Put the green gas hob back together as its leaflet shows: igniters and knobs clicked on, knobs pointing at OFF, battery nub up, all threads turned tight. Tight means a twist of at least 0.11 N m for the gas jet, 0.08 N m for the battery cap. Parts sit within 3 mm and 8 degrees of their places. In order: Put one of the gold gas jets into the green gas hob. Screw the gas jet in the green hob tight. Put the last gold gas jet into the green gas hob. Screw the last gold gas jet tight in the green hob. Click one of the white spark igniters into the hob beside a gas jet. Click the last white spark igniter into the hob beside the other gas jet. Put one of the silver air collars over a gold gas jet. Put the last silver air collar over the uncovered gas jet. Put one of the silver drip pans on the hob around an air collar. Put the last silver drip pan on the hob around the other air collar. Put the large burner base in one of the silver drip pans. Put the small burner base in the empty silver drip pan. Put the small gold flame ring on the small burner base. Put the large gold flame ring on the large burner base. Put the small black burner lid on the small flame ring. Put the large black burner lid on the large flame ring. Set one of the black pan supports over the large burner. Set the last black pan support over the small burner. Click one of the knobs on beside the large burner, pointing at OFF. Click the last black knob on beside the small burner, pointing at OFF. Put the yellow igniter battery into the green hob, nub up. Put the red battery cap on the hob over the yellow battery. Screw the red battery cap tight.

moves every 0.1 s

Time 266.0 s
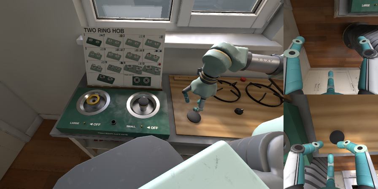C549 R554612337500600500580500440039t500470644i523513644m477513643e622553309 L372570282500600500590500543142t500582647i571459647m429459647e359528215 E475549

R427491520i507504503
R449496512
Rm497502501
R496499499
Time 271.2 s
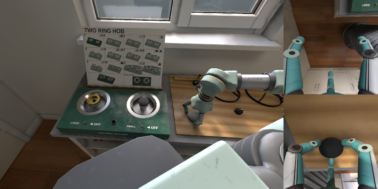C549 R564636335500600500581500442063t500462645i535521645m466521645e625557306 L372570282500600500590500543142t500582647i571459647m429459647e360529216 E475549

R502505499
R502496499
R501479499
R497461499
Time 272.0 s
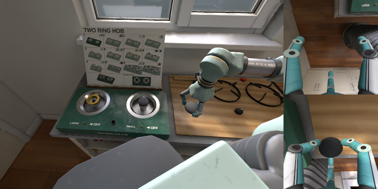C549 R554616336500600501582501443062t500461646i534519646m466520646e620553312 L372570282500600500590500543142t500582647i571459647m429459647e359528215 E475549

R423482509e434473570
R421491509499498500500e426480565
R419496508500498500500e422486558
R419498508500497501500
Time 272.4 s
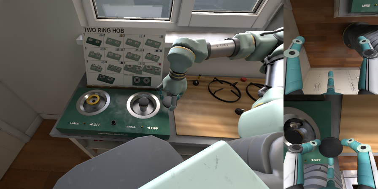C549 R526611339501600500583499445062t500461646i534519646m466520646e595544335 L372570282500600500590500543142t500582647i571459647m429459647e360528214 E475549

R419498508500497501500
R420498508500497501500
R420498508500497501500
R420499509501497501500
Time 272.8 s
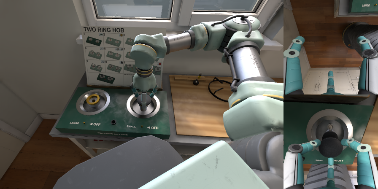C549 R497611342501600500585499448060t500462646i532518646m467520646e566542348 L372570281500600500590500543142t500582647i571459647m429459647e360528214 E475549

R420498509501497501500t500510498i489494497m512493497
R420500509501497501500t500497502i505503502m495503503
R423500508
R447500506500498501500
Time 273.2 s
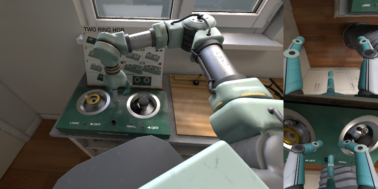C549 R468611345501600500587499451049t500467646i528516646m472516646e537542350 L372570281500600500590500543142t500582647i571459647m429459647e360528214 E475549

hold
hold
hold
R503498500
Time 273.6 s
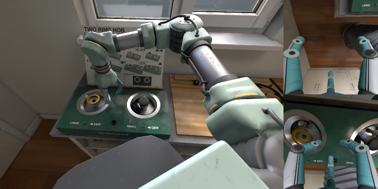C549 R461611346500600500588500452053t500465646i530517646m470518647e532542349 L373570281500600500590500543142t500582647i571459647m429459647e360528214 E475549

hold
hold
Rt500494500i505503500m495503500
Rt500488500i511506500m489506500
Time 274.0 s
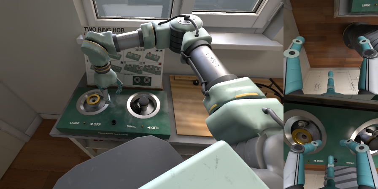C549 R461611346500600500588500452056t500464646i531518646m469518647e531542349 L372570281500600500590500543142t500582647i571459647m429459647e360528214 E475549

hold
Ri506504500
hold
hold
hold
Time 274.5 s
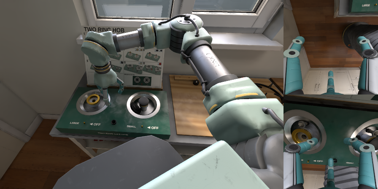C549 R461611346500600500588500452077t500453646i540523646m459523647e532542349 L373570281500600500590500543142t500582647i571459647m429459647e360528214 E475549

hold
hold
hold
R503499499
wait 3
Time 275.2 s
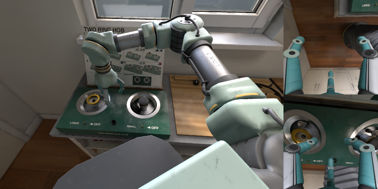C549 R462611346500600500588500452077t500453646i540523646m459523647e532542349 L373570281500600500590500543142t500582647i571459647m429459647e360528214 E475549

R509490497501493496500t500502500i499499500m502499500
R517483494502485492500t500510500i491495500m509495500
R525482490503476487500t500512500i490494500m510494500 L502498499
R528490489502471484500t500512500i490494500m511494500
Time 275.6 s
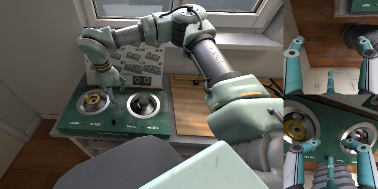C549 R468606344510599504595491470059t500463647i533519647m467519647e532536348 L373570281500600500590500543142t500582647i571459647m429459647e360528214 E475549

R528496489501469481500t500512500i490494500m511494500
R527501490499468480500t500512500i490494500m511494500
R526506490498469480500t500512500i490494500m511493500
R525511490496470480500t500511500i490494500m511494500
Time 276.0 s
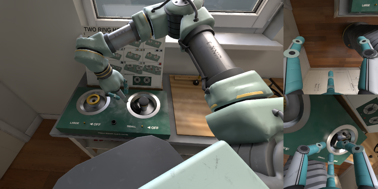C549 R478607341531594511594468508030t500478647i521512647m480512647e526529345 L373570281500600500590500543142t500582647i571459647m429459647e360528214 E475549

R521519492496475483500t500505500i495497500m506497499
R515524494496481486500t500503500i495497500m504498499
R509519497t500503499i496498498m505497498
R504509498499496497500t500509497i490494495m511493495
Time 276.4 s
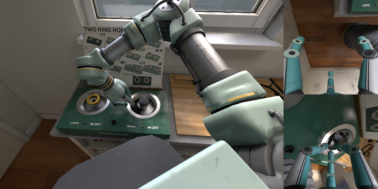C549 R483614339543589515584455529016t500484646i515508646m487508646e520530344 L373570281500600500590500543142t500582647i571459647m429459647e360528214 E475549

R502501499t500503499i496498499m503498499
Rt500498501i501501502m497502502
Rt500495502
hold
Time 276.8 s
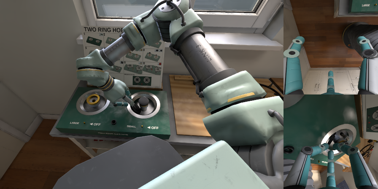C549 R483614339543589515584455530016t500484647i513508647m486508647e519530344 L373570281500600500590500543142t500582647i571459647m429459647e360528214 E475549

hold
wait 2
R502503501
R503507501
R505511502
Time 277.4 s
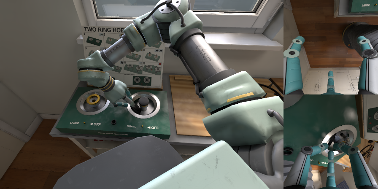C549 R483616339543589515584455529016t500483647i514508647m486508647e519531344 L373570281500600500590500543142t500582647i571459647m429459647e360528214 E475549

R506511501
R506510501
R505507500
R504504500
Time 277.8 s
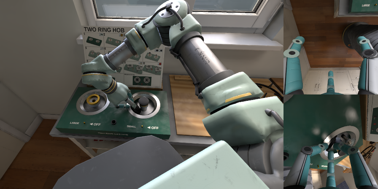C549 R485620340543589515584455529016t500483647i514508647m486508647e520534345 L373570281500600500590500543142t500582647i571459647m429459647e360528214 E475549

R504501500
R504499501
R505498501
R505497501
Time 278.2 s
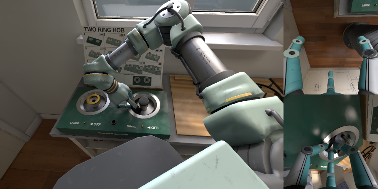C549 R486620340543589515584455530016t500483647i514508647m486508647e521534345 L373570281500600500590500543142t500582647i571459647m429459647e360528214 E475549

R506497501
R506496501
R506496501
R506497501
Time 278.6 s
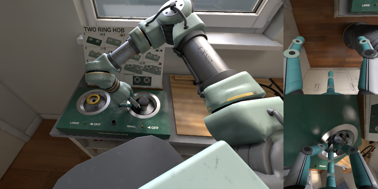C549 R487619341542589515584455529017t500483647i514508647m486508647e523533346 L373570281500600500590500543142t500582647i571459647m429459647e360528214 E475549

R506498501
R505499501t500501500
R505500501
R504501501t500501499
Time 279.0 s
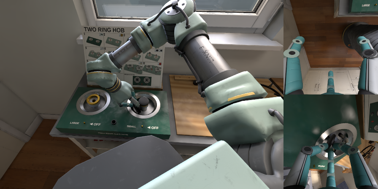C549 R489619341543589515584455529016t500483647i514508647m486508647e524533346 L373570281500600500590500543142t500582647i571459647m429459647e360528214 E475549

R504503500
R503503500
R503503500
hold
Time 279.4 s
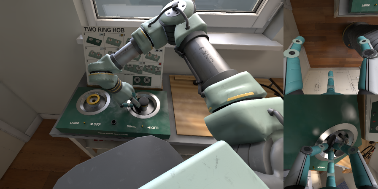C549 R489620341543589515584455529016t500484646i514508647m486508647e525533346 L373570281500600500590500543142t500582647i571459647m429459647e360528214 E475549

hold
Rt500501500
R501499499
hold
Rt500499501i496498500m504497500
R502499499t500499500i496497500
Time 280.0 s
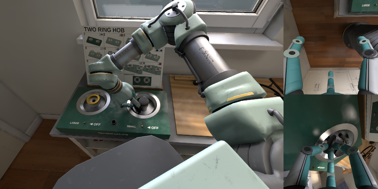C549 R489621341543589515584455529014t500483647i512507647m488507647e525534346 L373570281500600500590500543142t500582647i571459647m429459647e360528214 E475549

R503500499i495497500m505497500
Ri495497500m505497500
Ri495497500m505497500
Ri499500499m505497499
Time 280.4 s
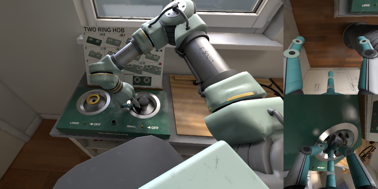C549 R490621341543589515584455529007t500482647i508505648m493504647e525534346 L373570281500600500590500543142t500582647i571459647m429459647e360528214 E475549

Rt500507497i491494494m509495494
Rt500513494i485491489m515492489
Rt500514494i484490489m515491489
Rt500515492i482489487m517490487
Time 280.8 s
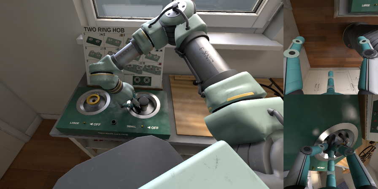C549 R490621341543589515584455529004t500484646i506505646m495504646e525534346 L373570281500600500590500543142t500582647i571459647m429459647e360528214 E475549

Rt500514493
Rt500514493
R501499499
hold
R501498499
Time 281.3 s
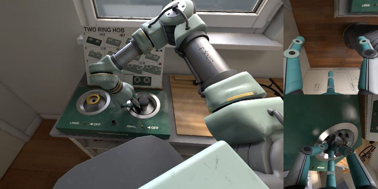C549 R490621341543589515584455529004t500484646i506505646m495504646e525534346 L373570281500600500590500543142t500582647i571459647m429459647e360528214 E475549

R500497499
R499495499
R498493498
R497490498
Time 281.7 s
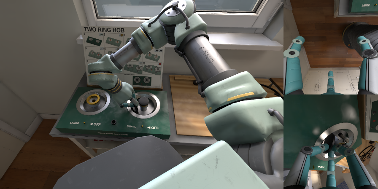C549 R489620341543589515584455529003t500486645i506505646m495504646e524533346 L373570281500600500590500543142t500582647i571459647m429459647e360528214 E475549

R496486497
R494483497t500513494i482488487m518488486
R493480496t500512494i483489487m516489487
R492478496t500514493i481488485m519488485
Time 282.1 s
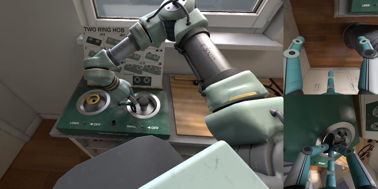C549 R487615340543589515584455529002t500486645i506504646m495504646e523530345 L373570281500600500590500543142t500582647i571459647m429459647e360528214 E475549

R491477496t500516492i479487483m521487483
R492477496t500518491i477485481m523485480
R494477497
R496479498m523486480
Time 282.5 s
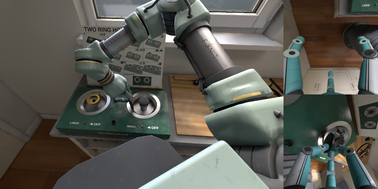C549 R484607339543589515584455529001t500486645i505503645m495503645e521524343 L373570281500600500590500543142t500582647i571459647m429459647e360528214 E475549

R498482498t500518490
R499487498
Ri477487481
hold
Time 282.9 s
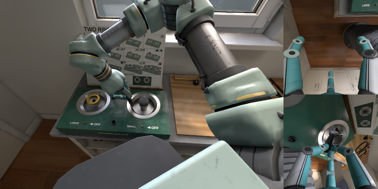C549 R483602339542589515584455529001t500486646i505503645m495502645e521521341 L373570281500600500590500543142t500582647i571459647m429459647e360528214 E475549

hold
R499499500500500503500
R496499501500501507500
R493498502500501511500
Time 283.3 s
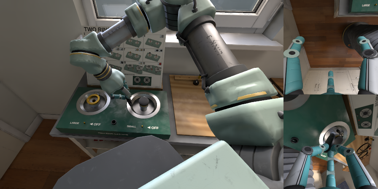C549 R481603339538591515587459529001t500486646i505503645m495502645e523521342 L373570281500600500590500543142t500582647i571459647m429459647e360528214 E475549

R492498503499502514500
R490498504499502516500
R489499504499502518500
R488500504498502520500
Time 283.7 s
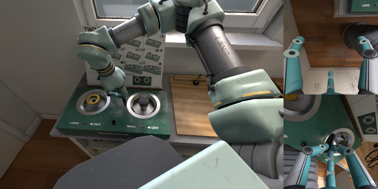C549 R477603340520597513593477527001t500486646i505503645m495502645e530524345 L373570281500600500590500543142t500582647i571459647m429459647e360528214 E475549

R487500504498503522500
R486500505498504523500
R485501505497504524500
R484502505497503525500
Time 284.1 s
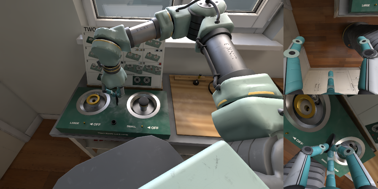C549 R470604342492599509597506524001t500486646i505503645m495502645e542532348 L373570281500600500590500543142t500582647i571459647m429459647e360528214 E475549

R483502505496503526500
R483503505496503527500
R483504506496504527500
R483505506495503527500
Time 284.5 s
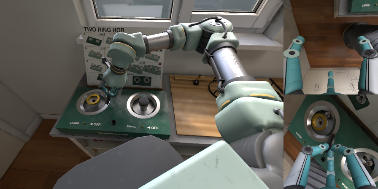C549 R462605344461592506591538518001t500486646i505503645m495502645e554544350 L373570281500600500590500543142t500582647i571459647m429459647e360528214 E475549

R483505505495503526500
R483506505495503526500
R484506505495503525500
R484506505495502524500
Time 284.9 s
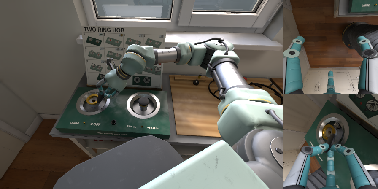C549 R455607346435576502575565512001t500486646i505503645m495502645e563560349 L373570281500600500590500543142t500582647i571459647m429459647e360528214 E475549

R485506505495502523500
R485506504495502522500
R487506504495502520500
R488505503495501518500
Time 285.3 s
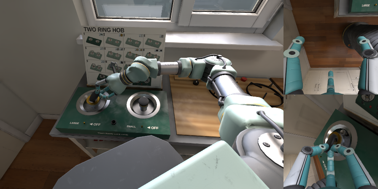C549 R449610348418557499557582506001t500486646i505503645m495502645e568574346 L373570281500600500590500543142t500582647i571459647m429459647e360528214 E475549

R490505502496501516500
R491504502497500514500
R493503501498500512500
R496501501
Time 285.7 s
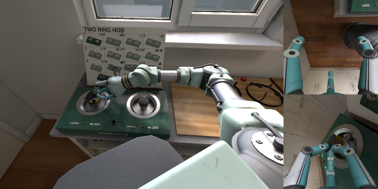C549 R445611349409542497542591502001t500486646i505503645m495502645e569583343 L373570281500600500590500543142t500582647i571459647m429459647e360528214 E475549

R498499499499501504500
R500498499
hold
hold
R501500499500500501500
